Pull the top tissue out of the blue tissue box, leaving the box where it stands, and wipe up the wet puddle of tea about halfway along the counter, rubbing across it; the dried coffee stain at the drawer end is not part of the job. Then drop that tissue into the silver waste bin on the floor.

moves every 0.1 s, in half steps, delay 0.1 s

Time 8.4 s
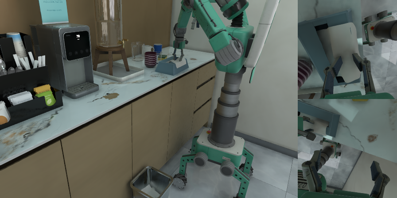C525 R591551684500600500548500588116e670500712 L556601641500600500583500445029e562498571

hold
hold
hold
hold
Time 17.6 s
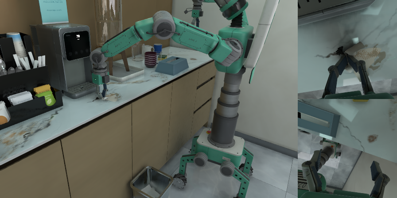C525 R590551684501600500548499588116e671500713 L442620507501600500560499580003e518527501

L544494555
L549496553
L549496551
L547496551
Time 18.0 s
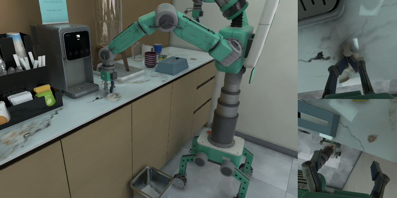C525 R590551684501600500548500588116e671500713 L451620520500600500560500580003e521519504

L547496551
L543496547
L534496538
L520496522
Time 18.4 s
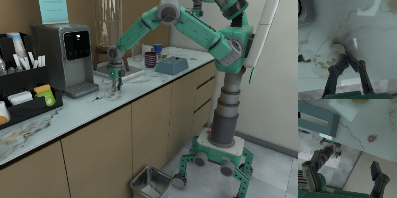C525 R590551684501600500548500588116e670500713 L459620530500600500560500580003e523513510

L509496507
hold
hold
hold
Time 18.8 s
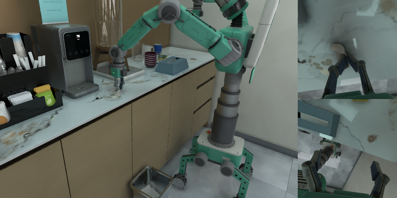C525 R590551684500600500548500588116e670500713 L461620532500600500560500580003e524512511

L502496500
L502496502
L504494502
hold
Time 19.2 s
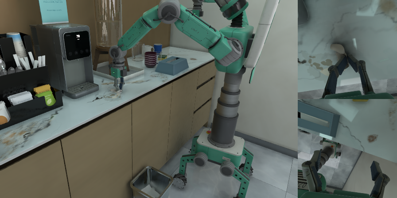C525 R590551684500600500548500588116e670500713 L461620532500600500560500580003e524512511

hold
hold
L502498500
hold
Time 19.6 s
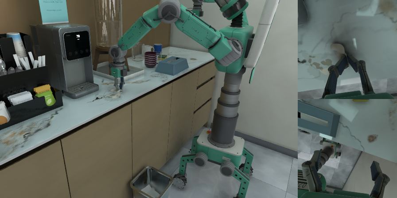C525 R590551684500600500548500588116e670500713 L461619532500600500560500580003e524511511

L505496494
L515496475
L521498454
L522498442
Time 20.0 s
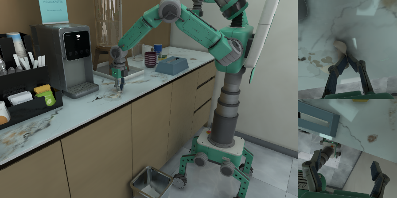C525 R590551684500600500548500588116e670500713 L463620529500600500560500580003e525511510

L513496439
L492496443
L473498447
L461498450
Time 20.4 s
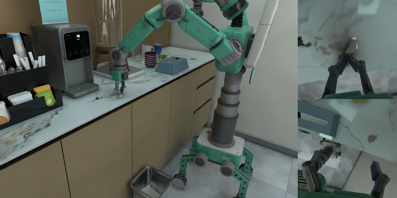C525 R591551684500600500548500588116e670500713 L463619517500600500560500580003e527510502

L454498455
L452496463
L448496474
L447496492
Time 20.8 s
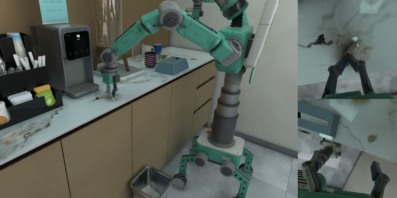C525 R590551684500600500548500588116e670500713 L453620507500600500560500580003e523517497

L452496513
L472496537
L496496554
L522494557
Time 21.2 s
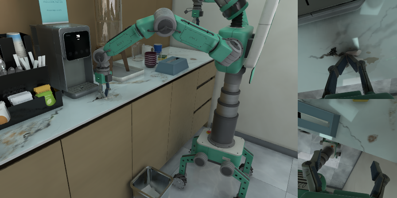C525 R590551684500600500548499588116e670500713 L444620511500600500560500580003e519524501

L541494553
L547496549
L548496543e511474513
L552496526
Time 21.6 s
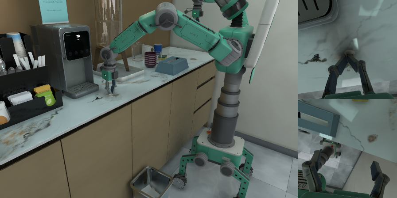C525 R590551684500600500548500588116e671500713 L452620523500600500560500580003e521518507

L550496503
L533496473
L509496455
L481496448
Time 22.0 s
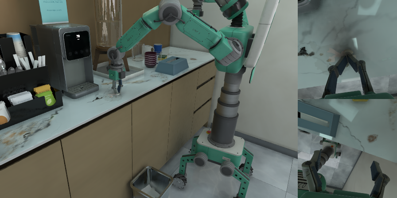C525 R591551684500600500548500588116e670500713 L460620521500600500560500580003e524512505

L463496452
L456498455
L454498461
L453496473
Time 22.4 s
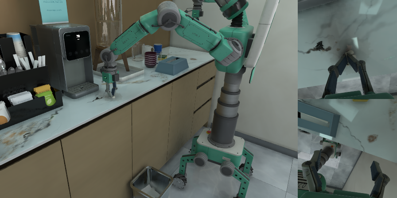C525 R590551684500600500548500588116e670500713 L452620511500600500560500580003e522517500

L456496493
L477496526
L503496549
L531494554
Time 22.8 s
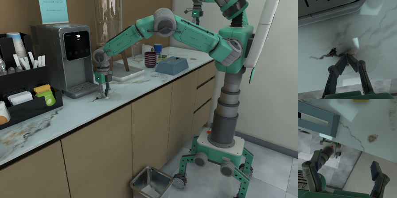C525 R590551683501600500548499588116e670500713 L444620512500600500560500580003e519524501

L547494547
L554496542
L552496540
L552494542
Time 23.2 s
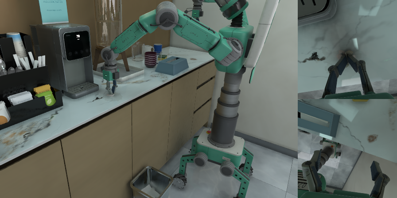C525 R590551684501600500548500588116e671500713 L453620522500600500560500580003e521517506

L550494541
L546496537
L537496528
L523496514
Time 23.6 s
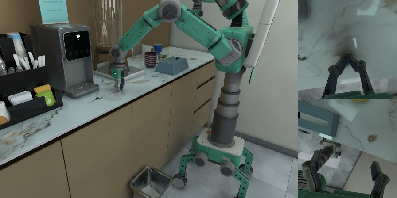C525 R590551684501600500548500588116e670500713 L463620530500600500560500580003e525511510

L508496505
hold
hold
L502492498
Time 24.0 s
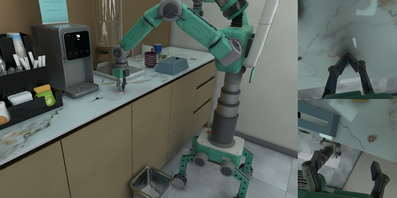C525 R590551684500600500548500588116e670500713 L464620531500600500560500580003e525509511

L506470497
L511444493e520476486
L515426492e530466481
L522420486
